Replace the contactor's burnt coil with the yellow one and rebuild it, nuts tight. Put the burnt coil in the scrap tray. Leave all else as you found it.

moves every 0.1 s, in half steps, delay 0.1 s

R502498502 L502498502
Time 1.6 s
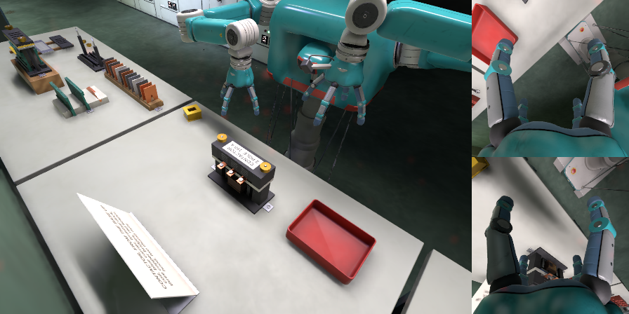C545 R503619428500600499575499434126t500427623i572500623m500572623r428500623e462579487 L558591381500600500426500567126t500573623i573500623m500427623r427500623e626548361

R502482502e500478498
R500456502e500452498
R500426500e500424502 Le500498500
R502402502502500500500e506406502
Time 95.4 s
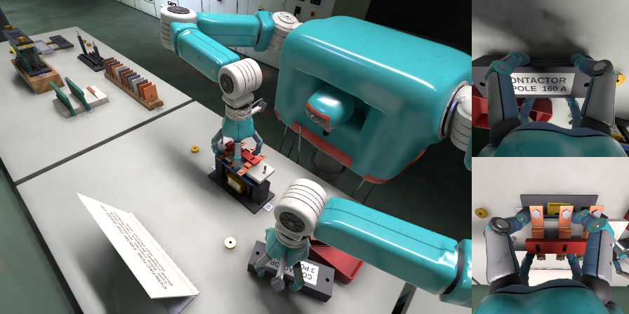C545 R500621372500600500501500400079t500454623i546500623m500547623r454500623e461564432 L525643309500600500408500461079t500548623i548500623m500456623r455500623e588580275

R502506502i472501494m498472494r528502494 Li472499495m502528494r527499494
R502504502i472501494m498472494r528502494 Li471499495m502528494r527499494
R502504500i472501494m498472494r528502494 Li471499495m502528494r527499494
R502506500i472501494m498472494r528502494 Li471499495m502528494r527499494
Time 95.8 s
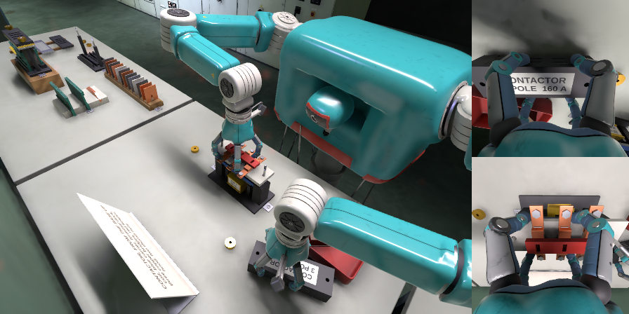C545 R501623372500600500501500400079t500454623i546500623m500547623r454500623e461565432 L525643309500600500408500461079t500548623i548500623m500456623r455500623e588580275

R502506502i472501494m498472494r528502494 Li471499495m502528494r527499494
R502506502i472501494m498472494r528502494 Li471499495m503528494r527499494
R502506502i472501494m498472494r528502494 Li471499495m503528494r527499494
R502506500i472501494m498472494r528502494 Li471499495m503528494r527499494
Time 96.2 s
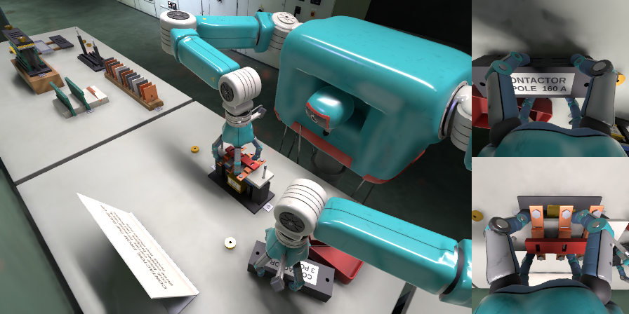C545 R501626372500600500501500400079t500454623i546500623m500547623r454500623e461567432 L525643309500600500408500461079t500548623i548500623m500456623r455500623e588580275

R502504500i472501494m498472494r528502494 Li471499495m503528494r527499494
R502504502i472501494m498472494r528502494 Li471499495m503528494r527499494
R502504502i472501494m498472494r528502494 Li471499495m503528494r527499494
Ri472501494m498472494r528502494 Li471499495m503528494r527499494
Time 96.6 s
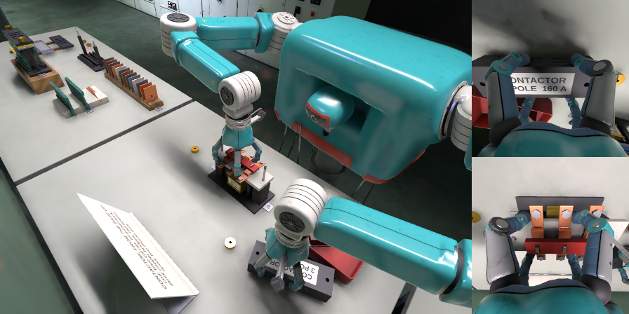C545 R501628372500600500501500400079t500454623i546500623m500547623r454500623e461568432 L525643309500600500408500461079t500548623i548500623m500456623r455500623e588580275

Ri472501494m498472494r528502494 Li471499495m504528494r527499494
Ri472501494m498472494r528502494 Li471499495m504528494r527499494
Ri472502494m498472494r528502494 Li471499495m504528494r527499494
Ri472502494m498472494r528502494 Li471498495m504528494r527499494
Ri472502494m498472494r528502494 Li471498495m504528494r527499494
R500498502i472502494m498472494r528502494 Li471498495m504528494r527499494
Ri472502494m498472494r528502494 Li471498495m504528493r527498494
Ri472502494m498472494r528502494 Li471498495m504528493r527498494
Ri472502494m497472494r528502494 Li472498495m504528493r527498494
Ri472502494m497472494r528502494 Li471498495m504528494r527498495
R502500500t500515498i476501495m498476495r524502496 Li471498495m504528494r526498495
R502498500t500506499i490501499m499490499r510501499 Li471498495m505528494r526498495
Rt500499500i501500500m500501500r499500500 L502496500i472498495m505528493r527498494
Rt500498500i502500500m500502500r498500500 L502476502500502500500i471498495m505528493r527498494
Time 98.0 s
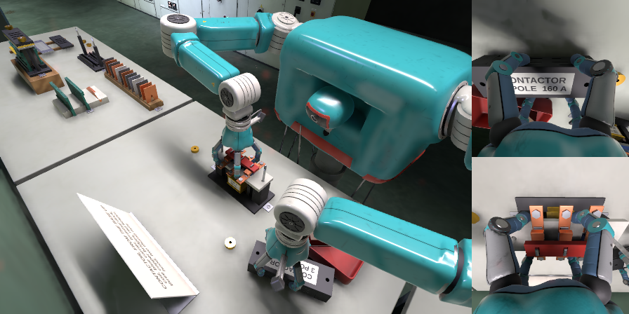C545 R501629372500600500501500400082t500453623i547500623m500548623r452500623e461568432 L525643309500600500408500461079t500548623i548500623m500456623r455500623e588580275

Rt500497500i503500500m500503500r497500500 L500448504i471498495m505528493r526498494
L493414519500506500500i471498494m505528493r526498494
R502496502t500498500i502500500m500502500r498500500 L489392537500512500500i471498494m505528493r526498494
R500476502 L480388560500516500500i471498495m505528494r526498495
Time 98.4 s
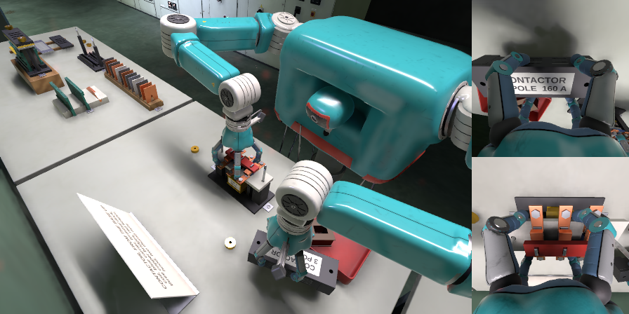C545 R501629371500600500501500400087t500450623i550500623m500551623r450500623e461568432 L523628312500600500406500466079t500548623i548500623m500456623r455500623e586572276

R500450502 L473400576500518500500i471498495m505528494r526498495
R498434506500496500500 L466418591500518500500i471498495m505528494r526498495
R493432511500492500500 L463430601500518500500i471498494m505528493r526498494
R472440530500474500500 L461444607498518500500t501483498i471498494m505528493r526498494
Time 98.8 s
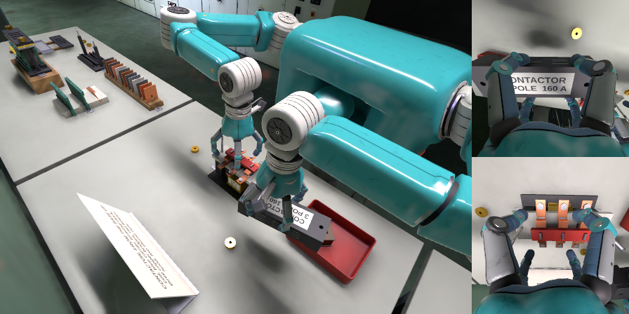C545 R500617372500600500504500400089t500449623i550500623m500551623r449500623e461562434 L516610331500600500402500478079t500547623i548500623m500455623r455500623e572563285

R448448554500454500500 L458452611498520500500i471498494m505528493r526498494
R427460573500432500500 L456462615500520500500i472498494m505528493r526498494
R418472584500414498500 L456472617500518500500i472498494m505528493r526498494
R418492584500404498500e494508613 L460484613500514500500i471498494m505528493r526498494
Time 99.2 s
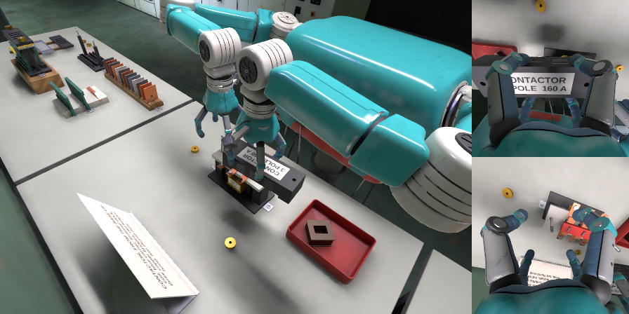C545 R485608386500600499549499413089t500449623i550500623m500551623r449500623e458560453 L507602355500600500400500493079t500548623i548500623m500455623r455500623e556557303

R421514582500400500500e501514606 L463492605500512500500i471498494m505528493r526498494
R431546571500402500500e504528590 L471500580500508500500i472498495m505528493r525498495
R444576558500406500500e507538568 L481506551500506502500i472498495m505528493r525498495
R463596539500418500500e503546548 L492506525i472498494m506528493r525498494
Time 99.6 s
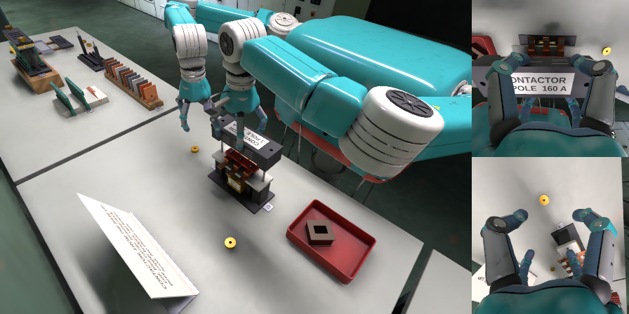C545 R470618402501600500594499466089t500449623i550500623m500551623r449500623e458565473 L500603373500600500400500500079t500548623i548500623m500455623r455500623e547557318

R481602521500436500500e500550522 Li471498494m506528493r525498495
R495584508500462500500e499536508 Li471498494m506528493r525498495
R500558504e498530498 Lt501484498i472498495m506528493r525498495e500504500
R500524500 Li472498494m506528493r525498495
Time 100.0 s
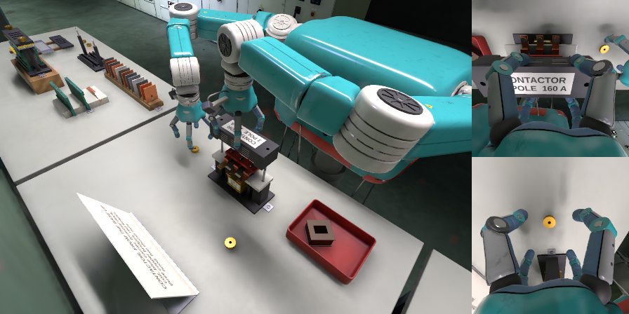C545 R467636405501600500600499496089t500449623i550500623m500551623r449500623e458574476 L500603373500600500400500500079t500548623i548500623m500455623r455500623e547557319

R502506500498500502500 Li471498494m506528493r525498495
Li471498494m506528493r525498495
R502498500500500500500 Li472498495m506528493r525498495
Li472498495m506528493r525498495
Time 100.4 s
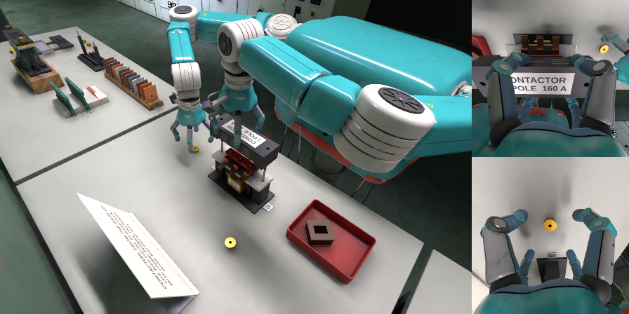C545 R467637405500600500600500496089t500449623i550500623m500551623r449500623e458575476 L500603373500600500400500500079t500548623i548500623m500455623r455500623e547557319

Lt501484498i472498494m506528493r525498495
R502496502 Lt501484498i471497494m506528493r525498495
Lt501484498i471497494m506528493r524498495
R502494502 Lt501484498i472497494m506528493r524498495
Lt501484498i472497494m506528493r524498495
Lt501484498i472497494m506528493r524497495
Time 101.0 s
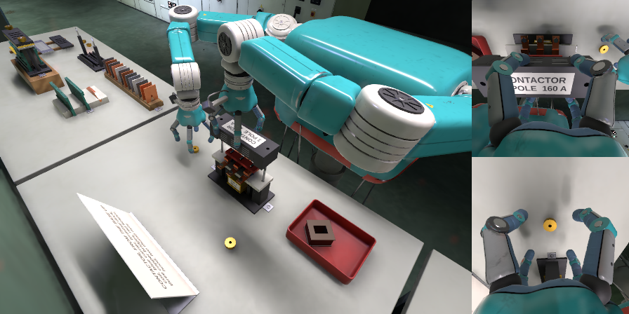C545 R467637405500600500600500496089t500449623i550500623m500551623r449500623e458574476 L500603373500600500400500500079t500548623i548500623m500455623r455500623e547557319

Lt501484498i472497494m506528493r524497495
Lt501484498i472497494m506528493r524497495
Rt500508500i493500500m500493500r507500500 L502498500t501484498i472497494m506528493r524497495
Rt500513500i488500500m500488500r512500500 L504504500t501484498i472497494m506528493r524497495
Ri488500500m500488500r512500500 L504506502t501484498i472497494m507528493r524497495
Rt500511500i488500500m500488500r512500500 L504506502t501484498i472497494m507528493r524497495
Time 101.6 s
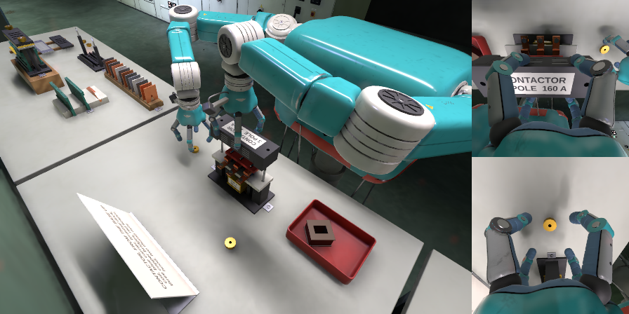C545 R467637405500600500600500496069t500460623i541500623m500542623r458500623e458574476 L500605373500600500400500500079t500548623i548500623m500455623r455500623e547558318

Rt500501500i498500500m500498500r502500500 L502508502t501484498i472497494m507528493r524497495
Rt500507499i489500498m500489498r511500498 L502508502t501484498i472497494m507528493r524497495
Rt500504500i495500500m500495500r505500500 L502506502t501484498i472497494m507528493r524497495
Rr505500500 L502506502t501484498i472497494m507528493r524497495
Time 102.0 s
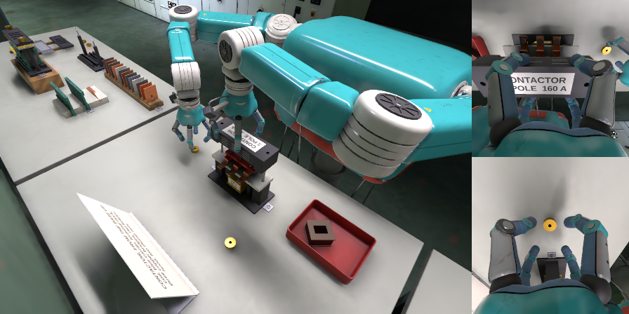C545 R467637405500600500600500496053t500467623i532500622m500533622r467500623e458574476 L500607373499600500400499500079t500548623i548500623m500455623r455500623e547559318

Rt500505499i493500499m500493499r507500499 L502508500t501484498i472497494m507528493r523497495
Rt500501500i500500501m500499500r501500500 L502508500t501484498i472497494m507528493r523497495
Ri501500500r499500500 L502506500t501484498i472497494m507528493r523497495
L502506502t501484498i472497494m507528493r523497495
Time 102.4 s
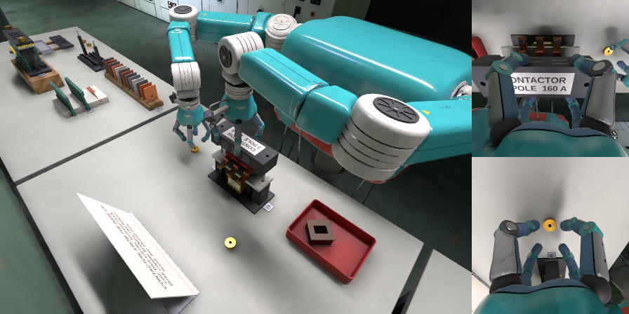C545 R467637405500600500600500496048t500469623i530500623m500530623r470500623e458574476 L500609373500600500400500500079t500548623i548500623m500455623r455500623e547560318

L502506502t501484498i472497494m507528493r523497495
L500508502t501484498i472497494m507528493r523497495
L500508502t501484498i472497494m507528493r523497495
L502506502t501484498i472497494m507528493r523497495
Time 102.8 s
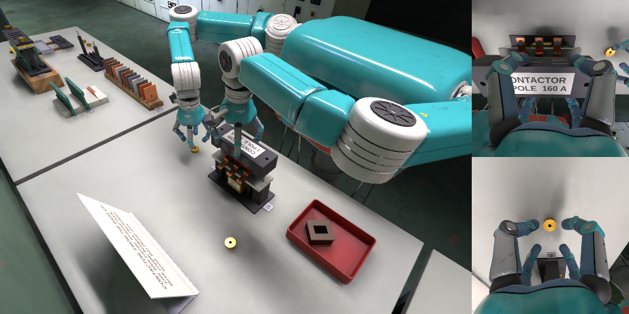C545 R467637405500600500600500496049t500469623i532500623m500531623r468500623e458574476 L500612373499600500400499500079t500548623i548500623m500455623r455500623e547561318

L502506502t501484498i472497494m507528493r523497495
L502508500t501484498i472497494m507528493r523497495
L502508500t501484498i472497494m507528493r523497495
L502506500t501484498i472497494m507528493r523497495
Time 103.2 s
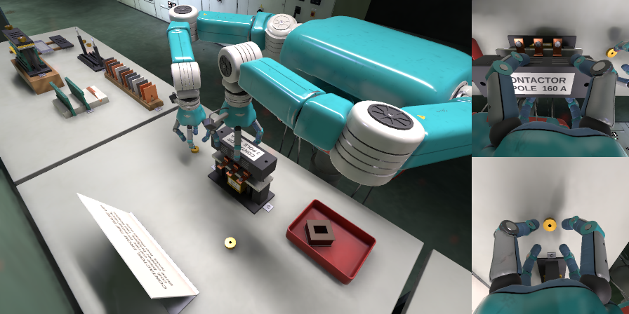C545 R467637405500600500600500496049t500469623i532500623m500531623r468500623e458574476 L500614373500600500400500500079t500548623i548500623m500455623r455500623e547563317

L502506502t501484498i472497494m508528493r523497495
L502508502t501484498i472497494m508528493r523497495
L502508502t501484498i472497494m508528493r522497495
L502506502t501484498i472497494m508528493r522497495
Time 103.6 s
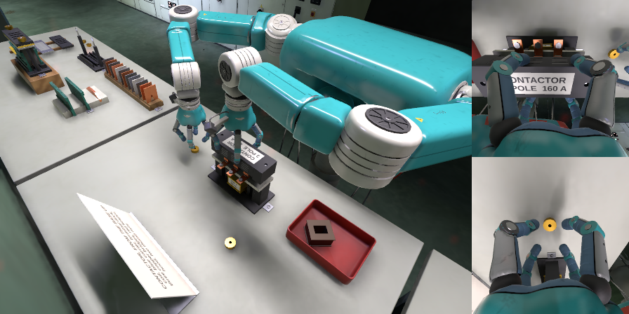C545 R467637405500600500600500496049t500469623i532500623m500531623r468500623e458574476 L500617373500600500400500500079t500548623i548500623m500455623r455500623e546564317

L502506502t501485498i472497494m508528493r522497495
L502506502t501485498i472497494m508527493r522497496
L502508500t501485498i472497494m508527493r522497496
L502508500t501485498i472497494m508528493r522497496
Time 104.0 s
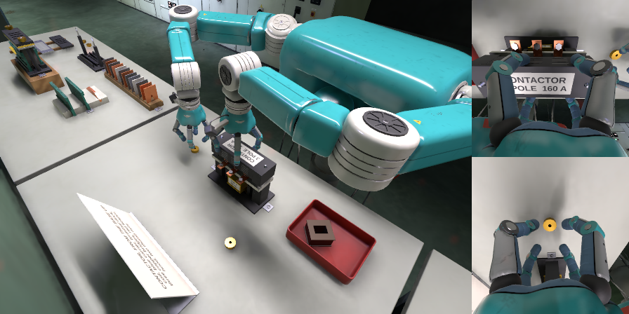C545 R467637405500600500600500496049t500469623i532500623m500531623r468500623e458574476 L500619373499600500400499500079t500548623i548500623m500455623r455500623e546565317

L502506502t501485498i472497494m508527493r522497496
L500506502t501485498i472497494m508527493r522497496
L500506502t501485498i472497494m508527493r522497496
Lt501485498i472497494m508527493r522497496
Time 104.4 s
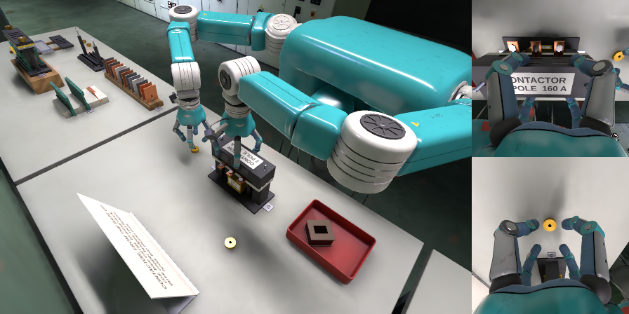C545 R467637405500600500600500496049t500469623i532500623m500531623r468500623e458574476 L500621373500600500400500500079t500548623i548500623m500456623r455500623e546567317

L502498500t501485498i472496494m508527493r522497496
Lt501485498i472496494m508527493r522497496
Lt501485498i472496494m508527493r522497496
Lt501485498i472496494m508527493r522496496
Lt501487499i476497496m506524495r518497497
Lt500495500i490499500m503510499r508499500
Lt500501500i501500500m500499500r499500500
L502496500t500502500i502500500m500498500r498500500
Lt500503500i502500500m500497500r497500500
Lt500504500i503500500m500497500r497500500
Lt500508500i508500500m500489500r490500500
L502492502i509500500m500489500
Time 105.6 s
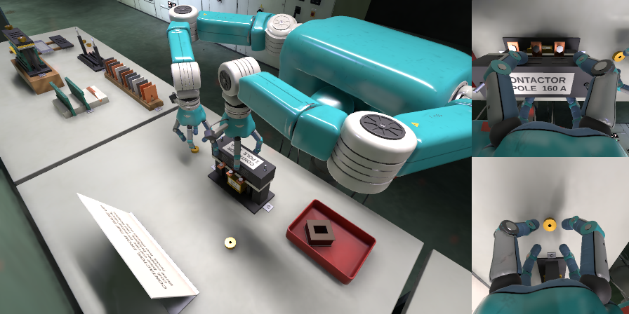C545 R467637405500600500600500496049t500469623i532500623m500531623r468500623e458574476 L500621373500600500400500500091t500554623i553500623m500450623r449500623e546566317

L502488502t500503500i505500500m500493500r494500500
L502488502i501500500m500498500
Li498500500
hold
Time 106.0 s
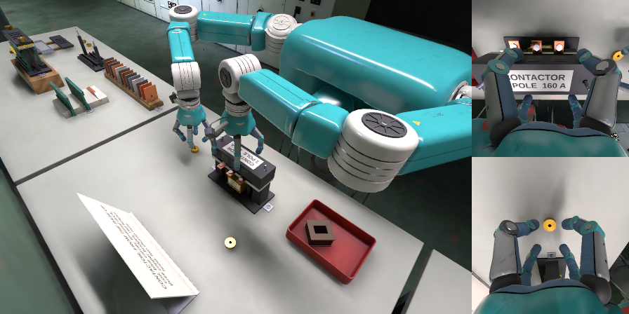C545 R467637405500600500600500496049t500469623i532500623m500531623r468500623e458574476 L500619373500600500400500500101t500557623i557500623m500443623r443500623e546566317

Li499500500
L500498500t500497500i498500500m500503500r503500500
L501486486t500489500i490500500m500511500r511500500
L500470464t500489500i488500500m500512500r512500500
L497472430t500491500i489500500m500512500r512500500
L493486392500500500500t500495500i488500500m500499500r499500500
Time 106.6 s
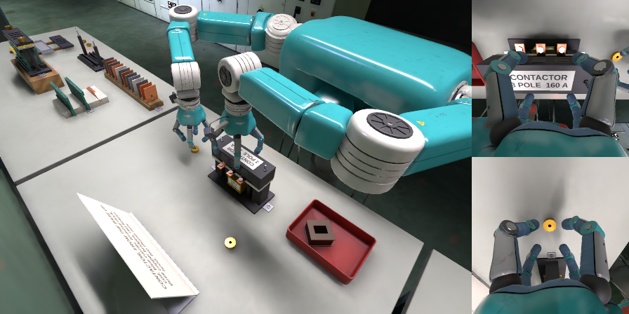C545 R467637405500600500600500496049t500469623i532500623m500531623r468500623e458574476 L500616368500600500400500500083t500547623i548500623m500450623r450500623e549564312

L493504376t500497500i488500500
L496516378t500496500i488500500m500493500r493500500
L496532384t500491500i495500500
L494546386t500491500i498500500m500501500r501500500
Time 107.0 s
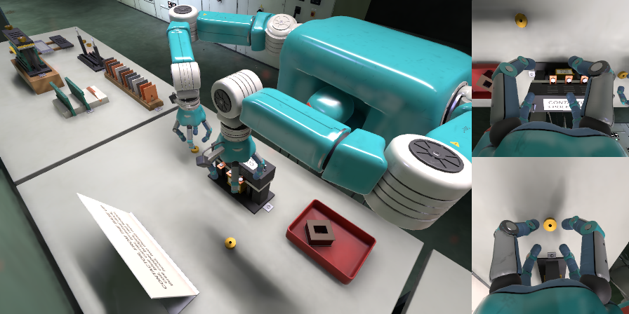C545 R467637405500600500600500496049t500469623i532500623m500531623r468500623e458574476 L498618342500600500400500500081t500542623i535500623m500448623r448500623e558567298

L496562406t500496499i493500498m500510500r510500500
L497576432t500498500i498500500m500501500r502500500
L500570464t500496500i498500500m500508500r508500500
L501554488m500512500r512500500
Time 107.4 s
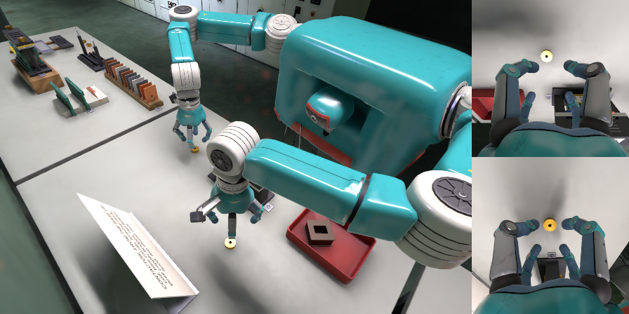C545 R467637405500600500600500496049t500469623i532500623m500531623r468500623e458574476 L497633324500600500400500500070t500535623i531500623m500452623r453500623e563575292

L500530502m500512500
Lm500512500r512500500
L502498502t500493498i491500497m500508498r508500498
Lt500501500i501500500m500502500r502500500
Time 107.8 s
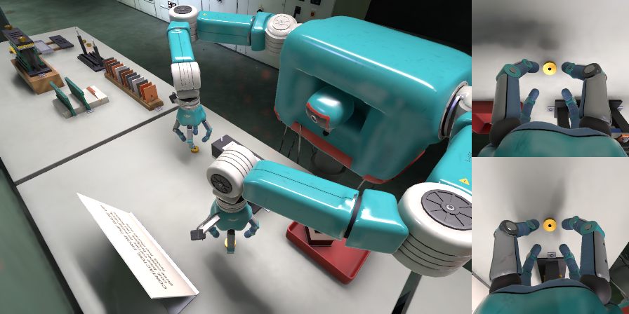C545 R467637405500600500600500496049t500469623i532500623m500531623r468500623e458574476 L497639323500600500400500500053t500531623i531500623m500465623r465500623e562577292

Rt500502500i498500500m500498500r502500500 Lt500499500i499500500m500502500r502500500
R500514502t500504500i495500500m500496500r504500500 L500512500t500497501i498500502m500504501r503500501
R498532502t500504500 L500530500t500496500r504500500
R498538502t500504500i495500500m500496500r504500500 L500538500t500496500i496500500m500505500r505500500
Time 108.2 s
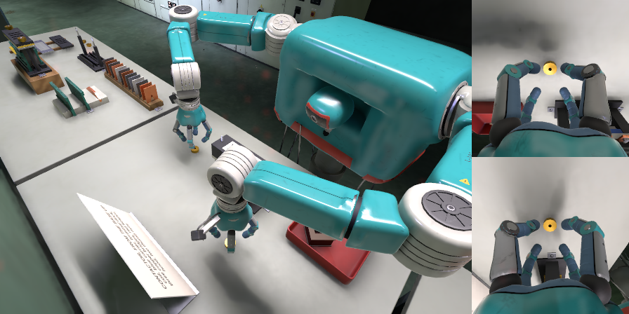C545 R467639405500600500600500496044t500471623i529500623m500529623r471500623e458576476 L497641323500600500400500500045t500528623i528500623m500469623r469500623e562579293

R500532502t500504500i495500500m500496500r504500500 L500532498t500495500i494500500m500506500r505500500
R502524502t500504500i495500500m500496500r504500500 L500522500i494500500m500506500r505500500
R502518502t500504500i495500500m500496500r504500500 L502518502t500496500i495500500m500505500r505500500
R502510502t500504500i495500500m500496500r504500500 L502510502t500496500i494500500m500506500r505500500
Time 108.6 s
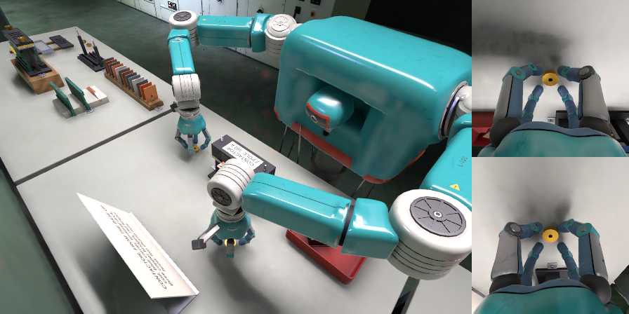C545 R467646405500600500600500496035t500476623i524500623m500525623r475500623e458580476 L497648323500600500400500500034t500522623i522500624m500475623r474500623e562583293

Rt500504500i495500500m500496500r504500500 Lt500496500i494500500m500506500r505500500
Rt500504500i495500500m500496500r504500500 Lt500496500i494500500m500506500r505500500
Rt500504500i495500500m500496500r504500500 Lt500495500i494500499m500506499r505500500
Rt500504500i495500500m500496500r504500500 Lt500495500i493500499m500506499r505500500
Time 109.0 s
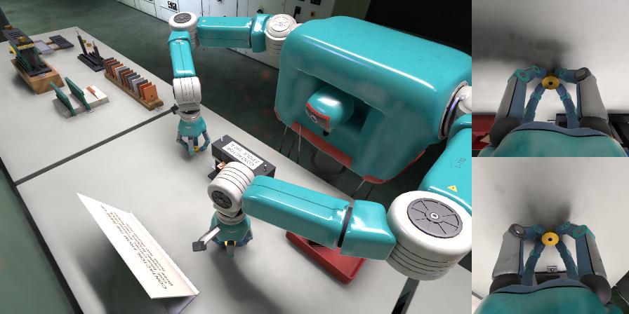C545 R467648405500600500600500496026t500481623i518500623m500520623r479500623e458580476 L497649323500600500400500500024t500518623i517500624m500481624r480500623e562583293

Rt500504500i495500500m500496500r504500500 Lt500498499i496500498m500504498r503500498
Rt500501499i497500498m500497499r503500499 Lt500494496i488500494m500511495r510500495
Rt500506496i489500494m500490495r510500495 Lt500489493i482500489m500518490r517500490
Rt500511494i483500490m500483491r517500491 Lt500487493i479500488m500520489r520500490
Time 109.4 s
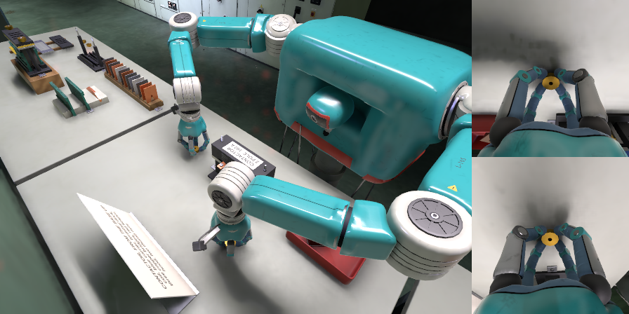C545 R467647405500600500600500496023t500483623i516500623m500519623r481500623e458580476 L497649323500600500400500500021t500517623i515500623m500483623r481500623e562583293

Rt500513494i481500489m500481490r519500490
Rm500482491 Li480500489
R504476498500490500500t500511494i482500490 L502476502500494500500r518500491
R508448493500478500500 L502450504500484500500
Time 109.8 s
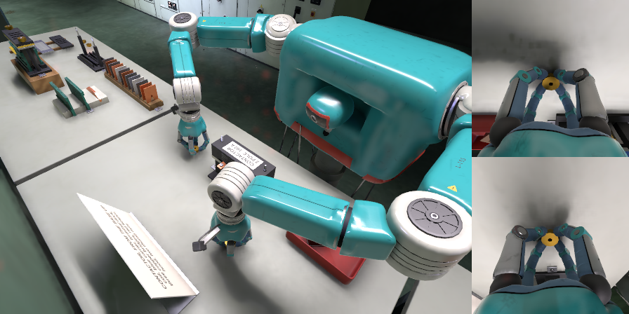C545 R467647405500600500600500497020t500484622i515500622m500517622r482500622e458579476 L497649323500600500400500500020t500516622i515500623m500483623r482500622e562582293

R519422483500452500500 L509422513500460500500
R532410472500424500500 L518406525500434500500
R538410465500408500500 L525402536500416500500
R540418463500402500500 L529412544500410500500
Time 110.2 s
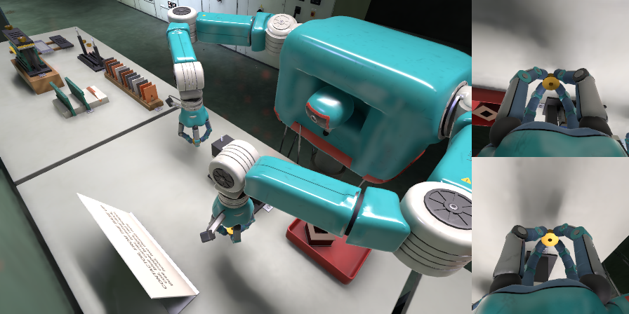C545 R471631400500600500592500539020t500484622i515500622m500517622r482500622e457572470 L499632327500600500407500464020t500516622i515500623m500483623r482500622e563573292

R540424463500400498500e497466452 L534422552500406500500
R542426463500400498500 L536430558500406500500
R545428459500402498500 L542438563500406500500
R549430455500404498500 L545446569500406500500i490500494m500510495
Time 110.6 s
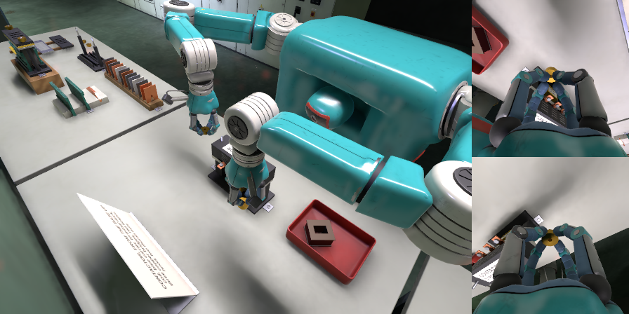C545 R480615392500600500542500591020t500484622i515500622m500517622r482500622e457565458 L506616338499600500450500413002t500508619i505500618m500493618r493500617e563563293

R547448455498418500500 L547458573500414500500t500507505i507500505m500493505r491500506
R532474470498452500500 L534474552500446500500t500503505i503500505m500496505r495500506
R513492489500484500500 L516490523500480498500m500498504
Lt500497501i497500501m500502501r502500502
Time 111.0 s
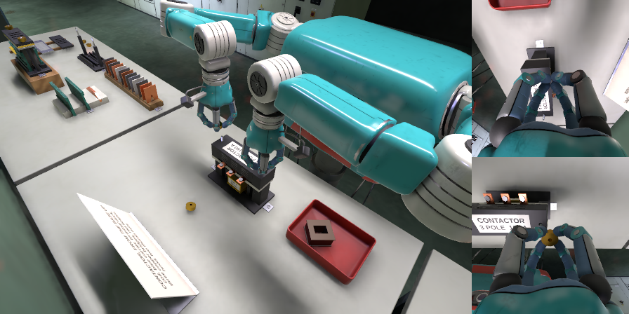C545 R488607384500600500496500600020t500484622i515500622m500517622r482500622e457563449 L514609350499600500497500400011t500512623i509500623m500488623r488500622e562558295

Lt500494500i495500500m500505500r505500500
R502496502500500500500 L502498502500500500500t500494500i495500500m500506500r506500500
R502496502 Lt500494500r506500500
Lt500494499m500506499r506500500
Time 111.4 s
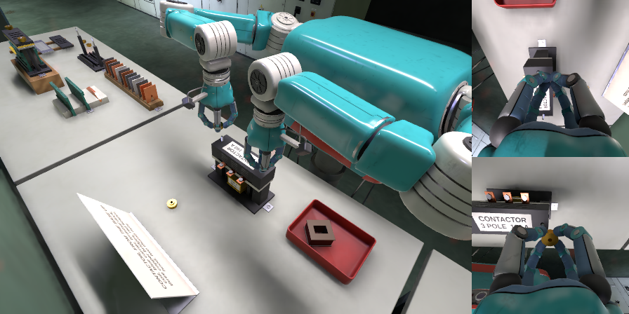C545 R488606384500600500495500600020t500484622i515500622m500517622r482500622e457563449 L515609350500600500498500400004t500508624i507500625m500491624r491500624e561558295

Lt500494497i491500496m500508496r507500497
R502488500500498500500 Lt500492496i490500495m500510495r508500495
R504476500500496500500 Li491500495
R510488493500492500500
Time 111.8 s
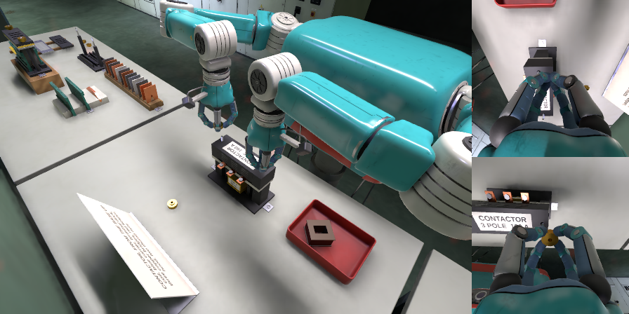C545 R488605384500600500494500600020t500484622i515500622m500517622r482500622e458562448 L514609350500600500498500400001t500507625i506500625m500492624r493500624e561558295

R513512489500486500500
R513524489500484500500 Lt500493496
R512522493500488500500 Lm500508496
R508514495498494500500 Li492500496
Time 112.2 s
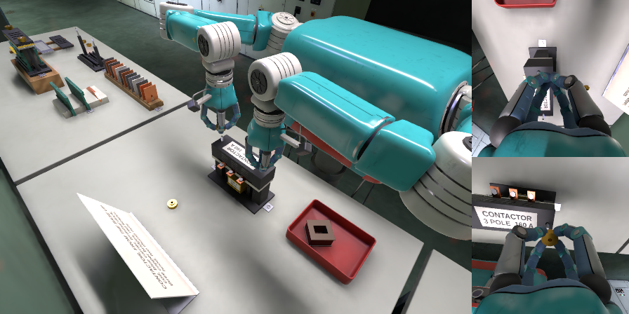C545 R490608382500600500485500599020t500484622i515500622m500517622r482500622e458565445 L514609350500600500498500400001t500507625i506500625m500493624r493500624e561558295

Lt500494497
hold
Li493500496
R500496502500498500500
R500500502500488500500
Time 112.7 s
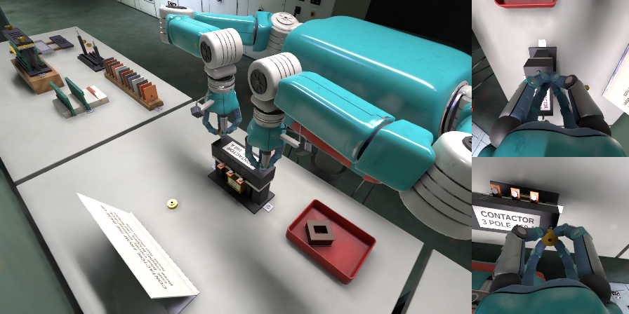C545 R490609381500600500483500599020t500484622i515500622m500517622r482500622e458566445 L514609350500600500498500400001t500507625i506500625m500493624r493500624e561558295

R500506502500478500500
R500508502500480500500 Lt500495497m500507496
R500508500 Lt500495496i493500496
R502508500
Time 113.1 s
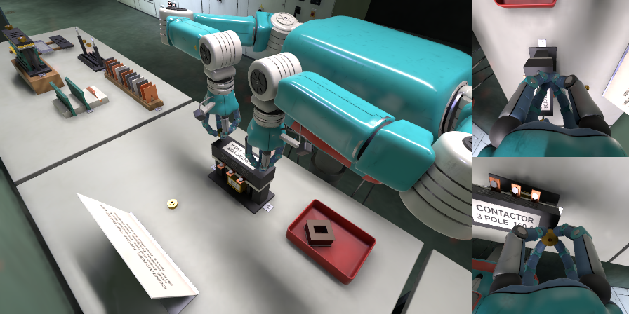C545 R490611381500600500471500596020t500484622i515500622m500517622r482500622e457567445 L514609350500600500498500400001t500507624i506500624m500493624r493500624e561558295

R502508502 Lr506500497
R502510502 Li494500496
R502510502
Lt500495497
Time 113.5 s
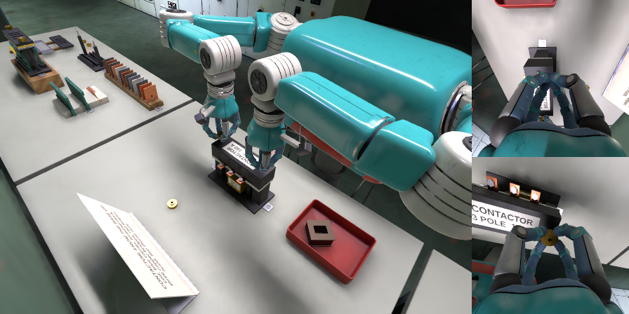C545 R490614381500600500471500596020t500484622i515500622m500517622r482500622e457569445 L514609350500600500498500400002t500507624i506500624m500492624r493500624e561558295

hold
Li494500497
R500498500
Rt500510495i484500492m500484491r517500491 L502496500m500506496
Rt500505498i493500497m500492497r508500497 L502482500t500504500i503500500m500498499r497500500
R500496500t500499500i501500500m500501500r499500500 L502460500500502500500t500529504i529500505m500472504r472500504
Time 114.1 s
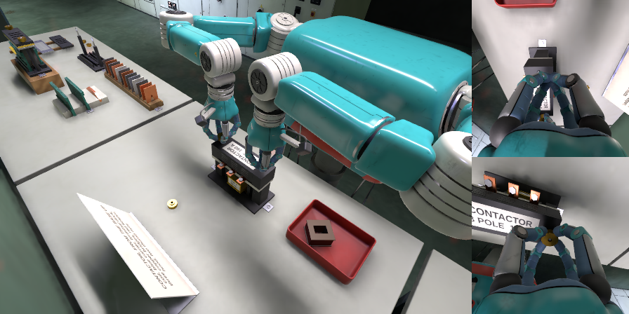C545 R490614381500600500471500596020t500484622i515500622m500517622r482500622e457569445 L515609350500600500498500400002t500508623i506500624m500492624r493500624e562558295

Rt500498500i502500500m500502500r498500500 L503448488500516500500t500549501i553500501m500450501r450500501
Rt500497500i503500500m500503500r498500500 L508448465500534500500t500549498i552500498m500449498r450500498
R502496500t500496500i504500500m500503500r497500500 L514458439500554500500m500465496r466500496
Rt500490500i511500500m500509500r491500500 L519468421500574500500t500513497i516500496m500483496
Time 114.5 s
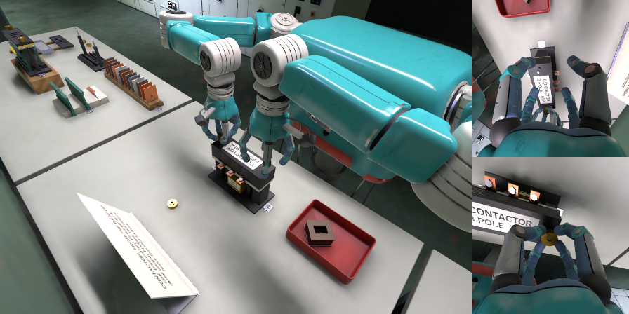C545 R490614381500600500471500596026t500481622i518500623m500520623r479500623e457569445 L515599345500600500480500402096t500556625i553500626m500447626r448500626e566554292

R502480500500506500500i511500500r491500500 L520480410500582500500t500503499m500494498
R498460498500516500500t500493500m500507500r494500500 L520488408500582500500
R485462485500538502500 L519494421500566500500e552496466
R468480470500560502500 L516496439500544500500e543488477
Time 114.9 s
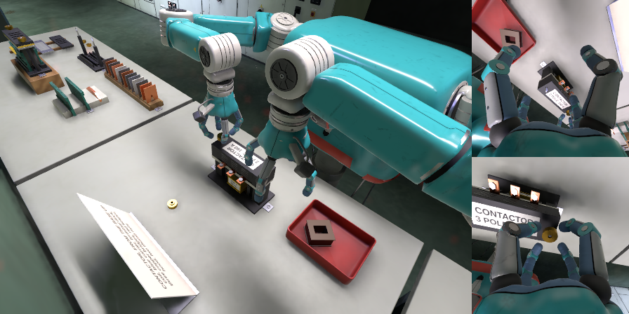C545 R489609381500600500480500598043t500472622i528500623m500528623r471500623e458566444 L519596326500600500430500429112t500563623i563500624m500437623r438500624e578555283

R457504461500580500500 L510496465500522500500i499500500m500501500
R455522459500592500500e504502478 L503498488500508498500t500499500
R459532463500598502500
R464532466500600502500
